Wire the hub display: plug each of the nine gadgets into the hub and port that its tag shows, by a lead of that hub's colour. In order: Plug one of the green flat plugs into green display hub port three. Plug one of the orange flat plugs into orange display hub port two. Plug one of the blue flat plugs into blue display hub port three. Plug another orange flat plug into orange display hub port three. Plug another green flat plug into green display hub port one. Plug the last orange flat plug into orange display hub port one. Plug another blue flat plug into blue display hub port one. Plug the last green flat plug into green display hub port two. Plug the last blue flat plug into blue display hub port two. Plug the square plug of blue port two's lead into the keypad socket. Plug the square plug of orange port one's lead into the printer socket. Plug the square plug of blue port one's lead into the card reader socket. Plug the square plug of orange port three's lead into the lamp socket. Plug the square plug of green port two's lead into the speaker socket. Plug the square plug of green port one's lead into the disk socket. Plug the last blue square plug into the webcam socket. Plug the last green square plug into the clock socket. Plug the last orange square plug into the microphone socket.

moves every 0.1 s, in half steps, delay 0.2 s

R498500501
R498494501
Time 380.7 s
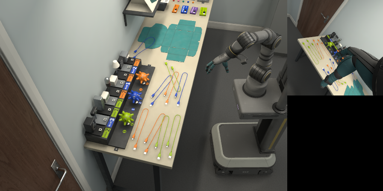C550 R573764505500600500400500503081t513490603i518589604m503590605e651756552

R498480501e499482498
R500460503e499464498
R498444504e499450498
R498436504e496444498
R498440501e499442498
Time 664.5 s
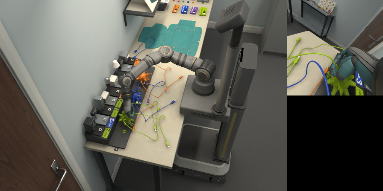C550 R457843499528596492472500404000t516532590i516545591m506538553e510795578

R483514510
hold
R483514510
hold
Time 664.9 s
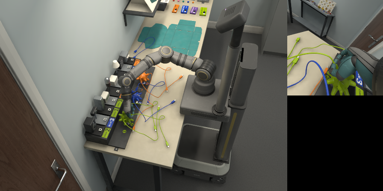C550 R457843499528596491472500404000t516532589i516545591m506538553e510795577

hold
hold
R494504505
R498500501t500510495i501490494
Rt500504498i500496498
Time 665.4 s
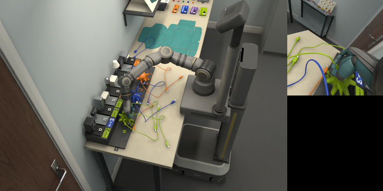C550 R457844499528596491472500404000t516532589i516545591m506538553e509796577

Rt500499500i500501500
Rt500499500
Rt500498500i500502500
Rt500498500i500503500
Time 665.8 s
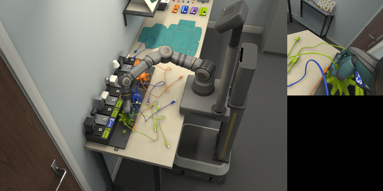C550 R457844499528596491471500404000t516531590i516545591m506538553e510795578

Rt499494500i499508500m500500501
Rt498487500i498515500m500499505
Rt497486501i497514501
Rt498494501i498507501m500500505
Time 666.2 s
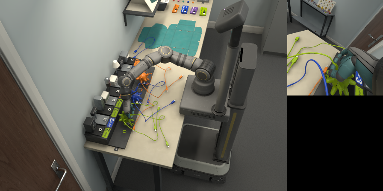C550 R456844499528596491471500404006t516526590i516551591m506538553e510795578

R500494503i499501500m500500505
R491470509500502500500t500502500i500499500
R482438520502504499500m500499503
R490400547500512497500
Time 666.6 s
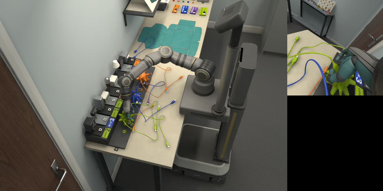C550 R456844499528596491471500404019t514518591i514561591m506537560e510795578

R505376575502522496500e541440547
R528382613504530495500e570434583
R546404642504536495500e595438604
R559440662504542492500t500503499i500496499e620446613
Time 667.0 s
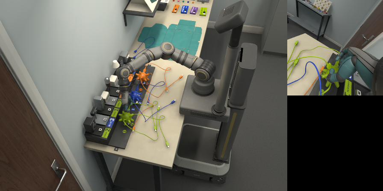C550 R455829507528595490464501407018t514518590i514560591m506536562e512789580

R564468673504546492500t500501500i500499500e634458610
R568486678504550492500t501504499i501496499m500500499e648466598
R569494680505554494500t500500501i500501501m500501500e656472582
R570498681505556494500i500501500e660478564
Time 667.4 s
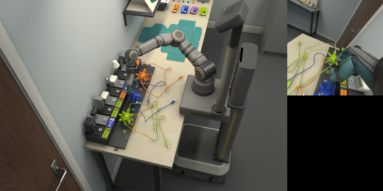C550 R464819531528595486444504417015t514520590i514558591m506536562e529780596

R568500683506560495500m500500501e659482545
R568502683506562495500t500499500
R568502683506562495500
R569500680506564498500
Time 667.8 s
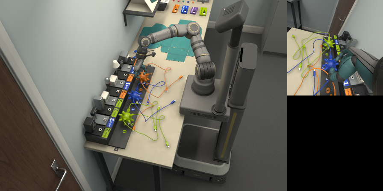C550 R474818559525595480421507439015t514520591i514559591m506537562e553776608

R569500680506564498500
R569500680507566500500e615496478
R569500680508564501500e598498475
R569502680510564503500e584500473
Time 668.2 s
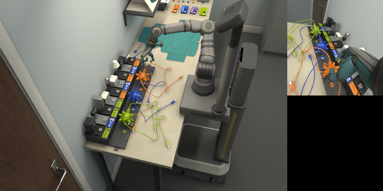C550 R485818587518595475405510469016t514520591i514559591m506536563e576774608

R568508678510562503500e570500474
R565530671510560503500e556504479
R561560659510558503500e545510484
R550600634511556505500e536514491
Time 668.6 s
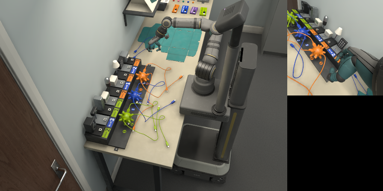C550 R495819615507596474400509504016t514520591i514559591m506536563e591774604

R536634607511552505500e520516500
R505652585511548505500e489514515
R468652575511544505500e452512530
R416624568511540505500
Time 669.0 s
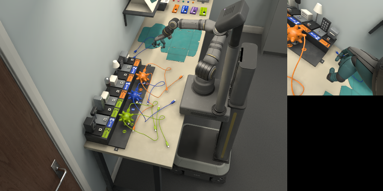C550 R503835636498598478406506534016t514520591i514559591m506536563e597776603

R373588563511532505500
R339552558508522504500
R323532552e338550539
R333520545e349568531
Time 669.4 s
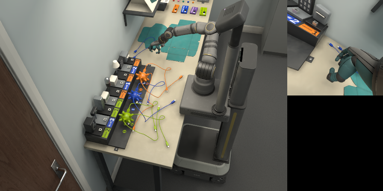C550 R491853648492598483415502553016t514520591i514559591m506536563e585778609

R351516537
R384514527
R413510516
R443506510
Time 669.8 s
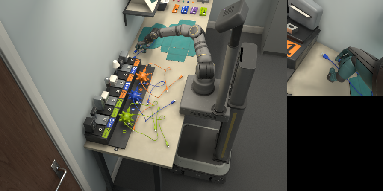C550 R466857656491598485417501556016t514520591i514559591m506536563e562787615

R464504504
hold
hold
hold
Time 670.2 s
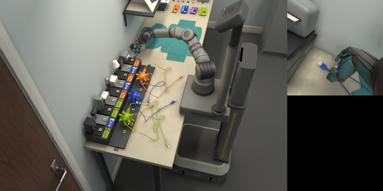C550 R457858658491598485417500556016t514520591i514559591m506536563e551793614

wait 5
R499500498
hold
hold
R499516496502500499500
R497534492
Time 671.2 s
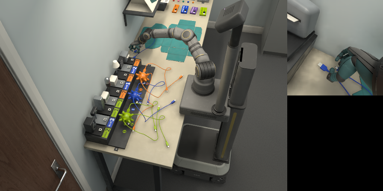C550 R456858658490598486417500556016t514520591i514559591m506536563e550794614

R496546491
R494550492
R494548492
R494546492
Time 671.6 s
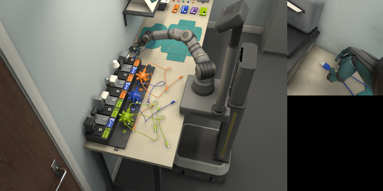C550 R456863657491599486417500556016t514520591i514559591m506536563e549795614

R495536494
R498528494
hold
R498508497t500503500i500498500
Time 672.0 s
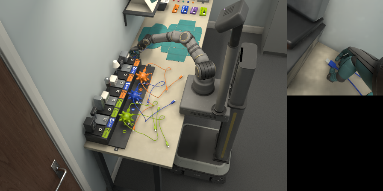C550 R455870656491599486417500556016t514520591i514559591m506536563e548798614

Rt501505500i501496500
Ri500496500
Ri500496501
Ri500496501
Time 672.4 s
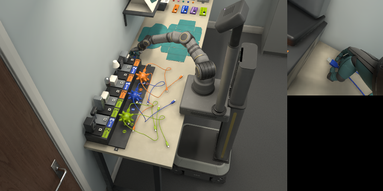C550 R455871656491599486417500556012t514523590i515556591m506536563e547799614

R500504500t500502501i500496501
Ri501495500
Rt500503500i501495500
Rt500501499i500498499m500500499
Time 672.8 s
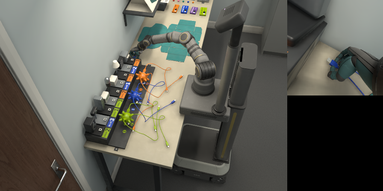C550 R455871656491599486417500556007t515525590i515552592m506536563e547799614

Rt500505498i501495497m500500498
Rt501509496i502491495m500500497
Rt501510496i502491495m500500497
Rt501511496i502489495m500500497
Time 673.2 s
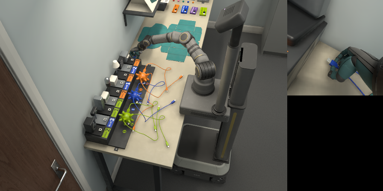C550 R455871656491599486417500556005t515526590i515550591m506536561e547799614

R499500498i501489495m500500497
R499492498
R499482498m500500497
R500468500e507486500
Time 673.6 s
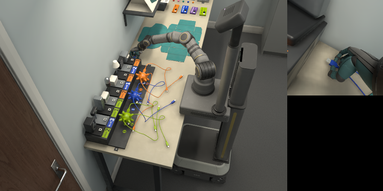C550 R455871656491599486417500556005t515526590i516550592m506537557e547799614

R500446500t501508497i501493496m500500498e512476499
R500430500t501505498i501495497m500500498e513470498
R501430502
R500442500t500505498m500501498
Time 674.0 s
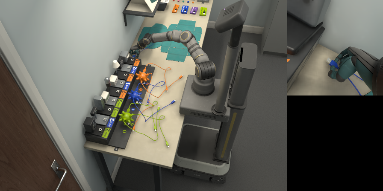C550 R455866655491599486417500556005t515526590i515550592m506537555e548797614

R500462500
hold
hold
hold
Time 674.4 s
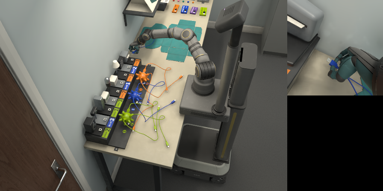C550 R455857656491599486417500556006t515526590i515550592m506538553e550792613

hold
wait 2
R518496494500502500500
R542494487500504500500
R574488476500506500500
